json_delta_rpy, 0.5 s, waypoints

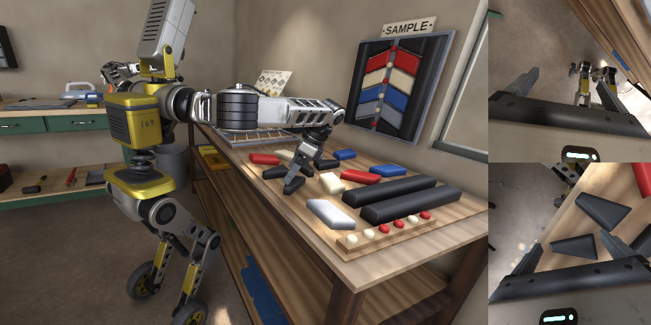R 149 -500 67, -14 38 -91, 94 34 0, 110. L 302 296 158, 0 0 -100, 0 -100 0, 110. Base. Camera -452 -774 364, 73 56 -39, 61 -79 3

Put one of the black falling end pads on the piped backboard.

{"right": {"position": {"x": 1.8, "y": -3.0, "z": -34.1}, "rotation": {"roll": -0.2, "pitch": 0.0, "yaw": 0.1}}, "left": {"position": {"x": -0.1, "y": 0.1, "z": -0.1}}, "base": {"forward": -0.2, "left": 0.0, "turn_left": 0.0}}
